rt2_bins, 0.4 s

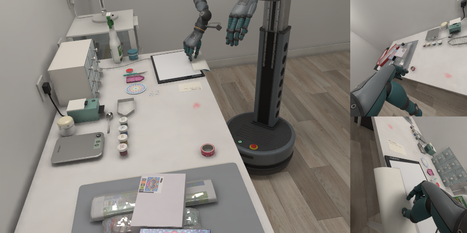R 253 -296 764, -3 -14 -99, 100 -7 -3, 12, tips 15 29 124, 15 67 125, 6 43 73, -9 40 64, -21 40 58. L 529 110 1048, 0 0 -100, -100 0 0, 96, tips 15 12 123, 21 -106 124, 4 -106 125, -13 -107 122, -28 -104 102. Camera 1471 608 1459, -61 -54 -58, -61 78 -9

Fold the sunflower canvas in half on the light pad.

0 125 127 131 122 143 162 223 128 125 128 128 129 128 128 128 129 128 128 129 128 128 128 127 127 128 128 128 128 0 128 128 128 128 128 128 128 128 128 128 128 128 128 128 128
